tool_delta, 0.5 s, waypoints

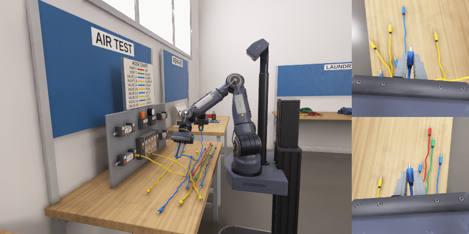R 191 327 1629, 5 82 57, 100 0 -9, 12. L 3 338 1029, -28 82 -50, -87 1 50, 12. Base. Camera 511, 0 14 99, 100 3 0

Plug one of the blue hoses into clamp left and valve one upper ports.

R452442386526500462488 L550530462474500537488 B500500500
